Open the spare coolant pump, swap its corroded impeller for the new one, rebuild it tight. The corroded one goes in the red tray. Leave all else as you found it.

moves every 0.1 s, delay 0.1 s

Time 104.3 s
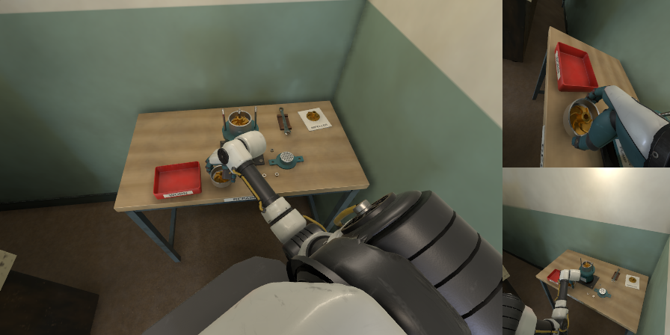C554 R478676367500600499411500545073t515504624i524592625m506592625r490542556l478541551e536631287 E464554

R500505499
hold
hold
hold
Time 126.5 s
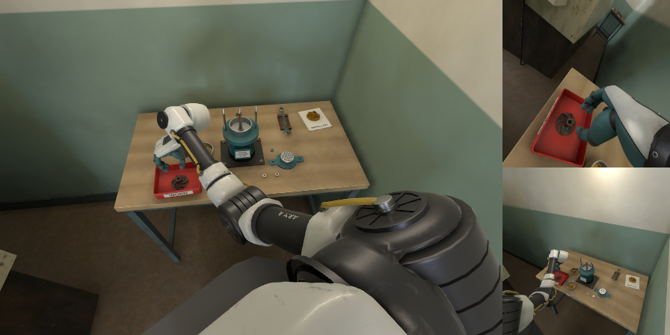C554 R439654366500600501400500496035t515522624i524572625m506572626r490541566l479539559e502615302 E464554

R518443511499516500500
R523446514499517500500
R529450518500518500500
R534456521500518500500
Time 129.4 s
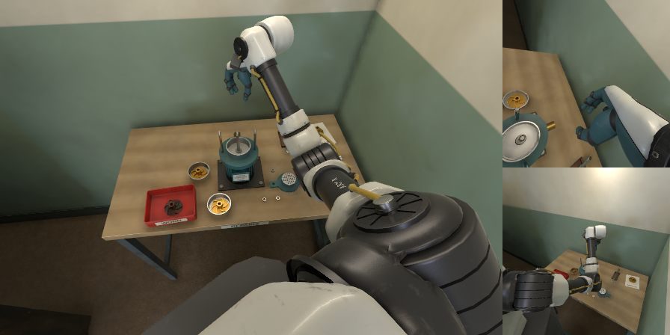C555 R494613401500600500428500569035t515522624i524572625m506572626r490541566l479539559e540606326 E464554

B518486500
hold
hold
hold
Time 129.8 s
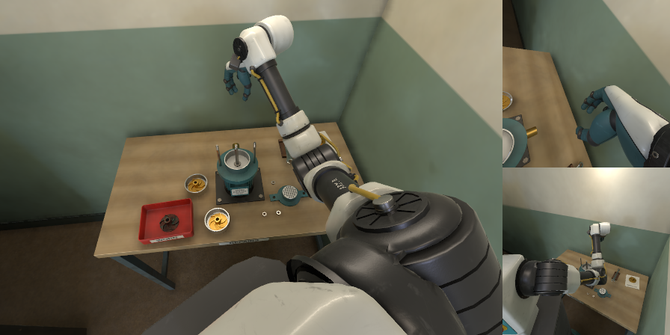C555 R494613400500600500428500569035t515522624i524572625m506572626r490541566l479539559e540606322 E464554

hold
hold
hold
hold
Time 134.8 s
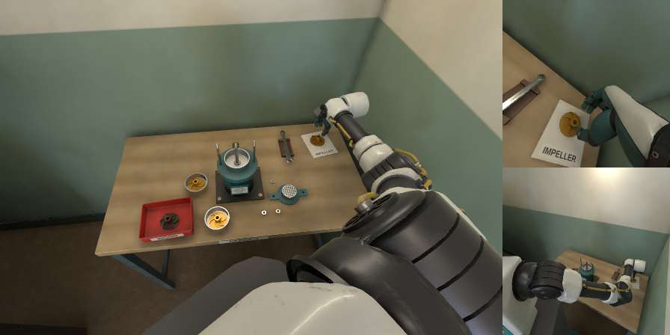C554 R572666418500600500485500599036t515521624i524573625m506572626r490541566l479539559e576603315 E464554

R500511499500509500500
R500518499500508500500
R499519498
R499517498
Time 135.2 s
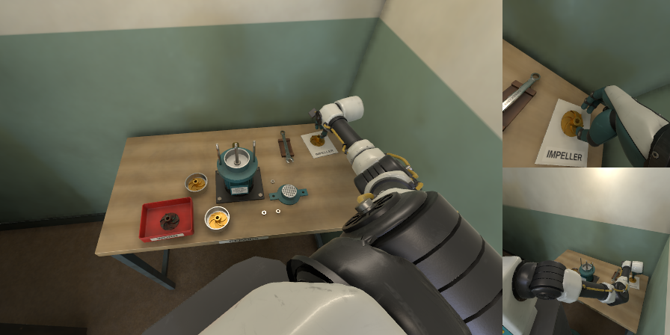C554 R573672418500600500497500600036t515521624i524573625m506572626r490541566l479539559e570606315 E464554

R499511499
R499508498
R499503499
hold
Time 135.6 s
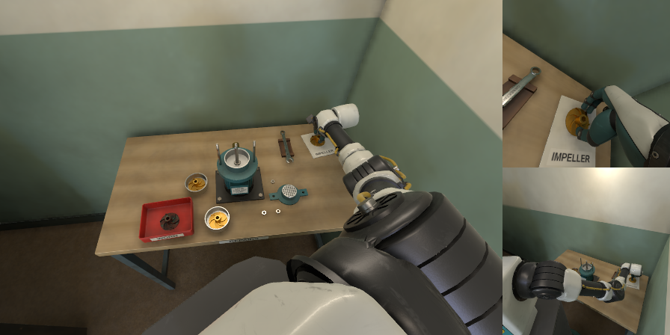C554 R573677418500600500497500600036t515521624i524573625m506572626r490541566l479539559e567607316 E464554

hold
hold
Rt500505500i500495500m500495500
hold
Ri500495500m500494500
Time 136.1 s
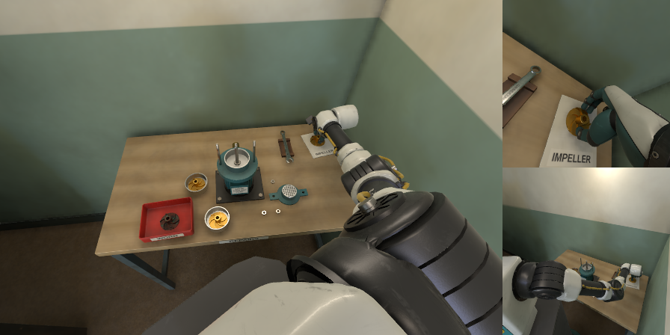C554 R573677418500600500497500600031t515524624i524570626m506569626r490541566l479539559e567607317 E464554

Rt500504500i500494500m500494500
Ri500495500m500494500
Rt500503500i500494500m500494500
Rt500504500i500494500m500494500
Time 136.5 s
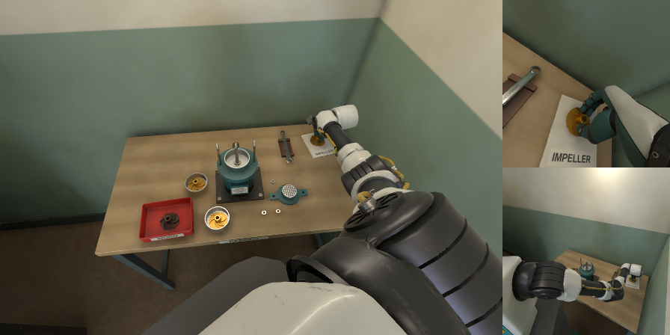C554 R573677418500600500497500600020t515528624i524564626m506562626r490541566l479539559e567607317 E464554

Rt500504500i500494500m500494500
Rt500499500i500494500m500494500
Ri500494500m500499499
Rt500506499i499498499m500497498
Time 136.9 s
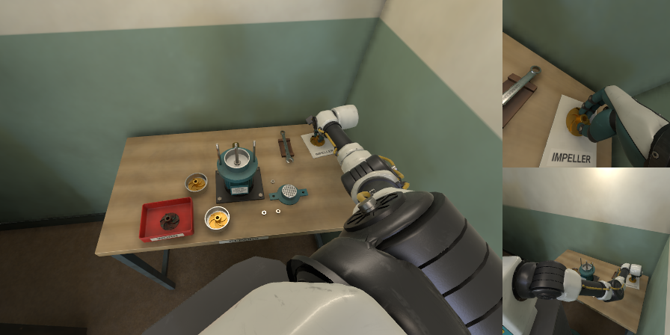C554 R573677418500600500497500600014t515528625i524557626m506557627r490541566l479539559e567606317 E464554

Rt501516496i499497498m500495497r500500498l500501498
Rt502519495i499496497m500493497r500500497l501500497
Rt501516496i499494498l501501497
Rm500492497r500500497l501501497
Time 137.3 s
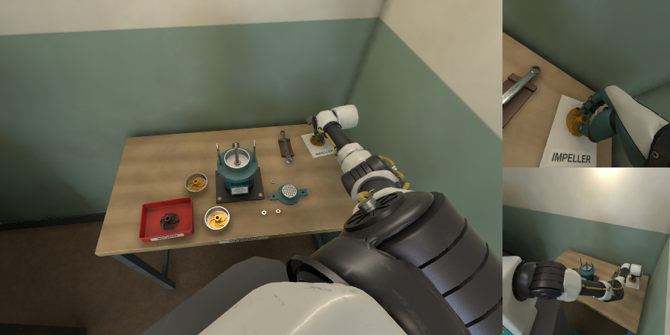C554 R573677418500600500497500600011t515531624i524557625m506557626r490541564l479539557e567607317 E464554

Rr500500497
R500497498m499491496r500500497l500500498
R500496498r500500497l500500498
R499494498
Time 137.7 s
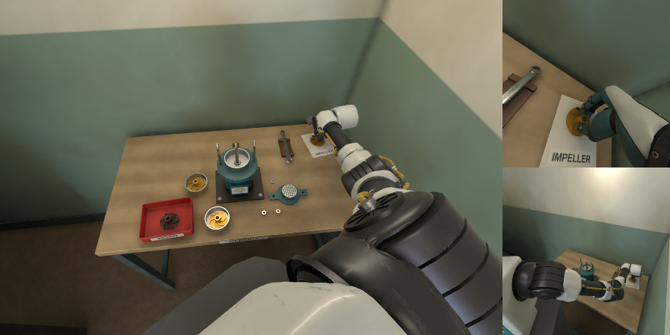C554 R573677418500600500497500600011t515531625i524556626m506557626r490541560l479540554e567606317 E464554

R499490498r500501497l500501498
R499485498
R500481498500499500500
R498473499500498500500t500515495i498493497r499501498l500501499
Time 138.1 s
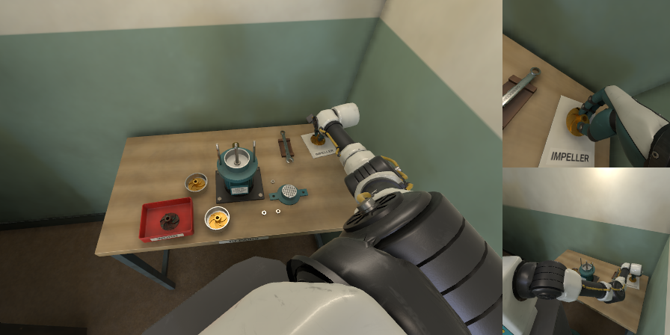C554 R573674418500600500497500600011t515531625i524556626m506557626r490541557l479541552e571606315 E464554

R497463499500496500500t501517494i498492497m500490495
R494451500501494500500t501519494i498491497m500489495r500501499
R491445499500492500500t501520493
R485442500500490500500
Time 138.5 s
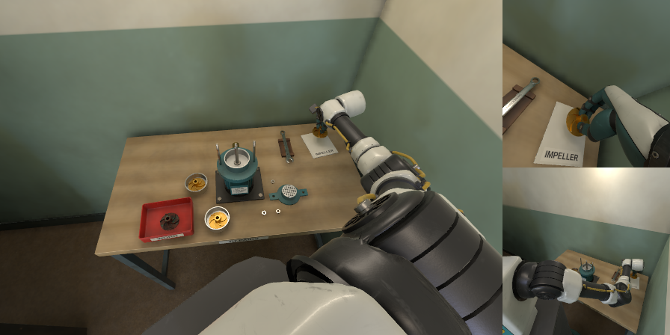C554 R571660418500600500491500600010t515531624i524556626m507557626r490542556l478542551e580600314 E464554

R480442501500489500500
R474444501500488500500
R469447501500487501500
R463452501499487501500
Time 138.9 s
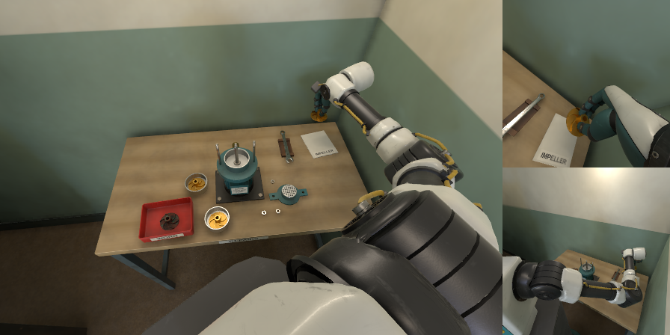C554 R563639419501600500476500597010t515532624i524556626m507557626r490542556l478542551e585591317 E464554

R459456500500487500500
R454461499500486500500
R450466497500486500500
R447472494500486500500
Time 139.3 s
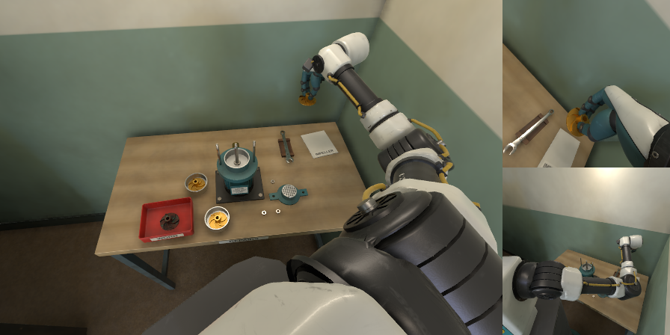C554 R547623419500600500459500591010t515532624i524556626m507557626r490542556l478542551e577592322 E464554

R445476491500487500500
R445480488500487500500
R444484485500487500500
R444488482500488500500
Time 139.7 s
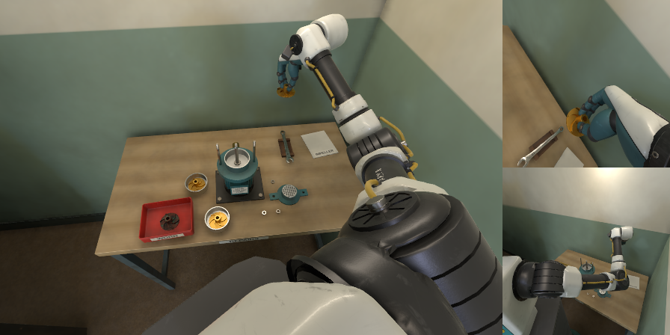C554 R526615416500600500443500582010t515532624i524556626m507558626r490542556l478542551e562597327 E464554

R443491479500489501500
R447494477500490501500
R450496476500491500500
R457497477500493500500
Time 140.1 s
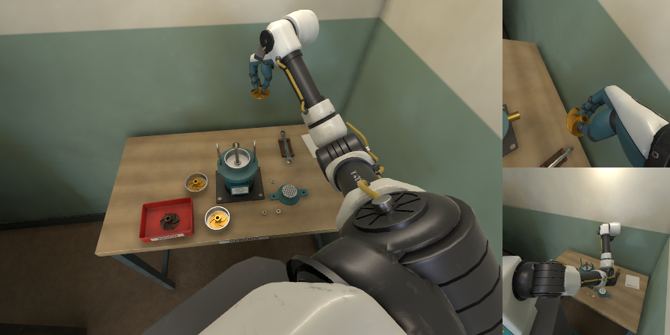C554 R505612408500600500432500573010t515532624i524556626m507558626r490542556l478542551e548603326 E464554

R466499480499495500500
R479500486
R491499493500499500500m499488494
hold
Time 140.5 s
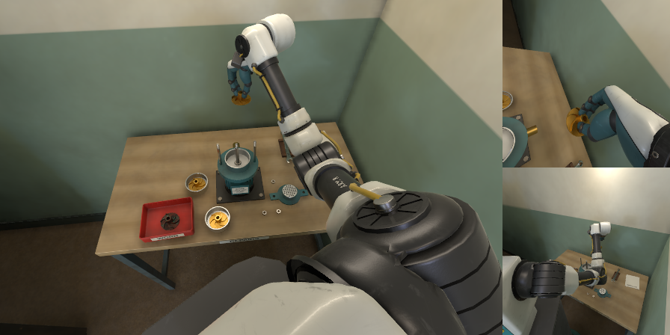C554 R494612402500600500428500569010t515532624i524556626m507558626r490542556l478542551e540606325 E464554

hold
hold
hold
B494505500
